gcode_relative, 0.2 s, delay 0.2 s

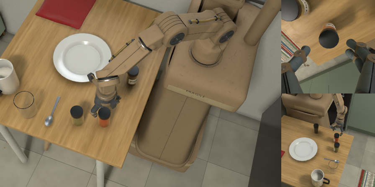R 352 -260 133, -3 -5 -100, -87 50 0, 60, tips 0 -38 122, 10 36 123, -10 36 123. Camera 808 -89 1204, -46 -6 -89, -32 94 10

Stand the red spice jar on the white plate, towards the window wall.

G91 G1 X-0.3 Y0.7 Z-20.9 A0.0 B0.0 C0.0 S60.6
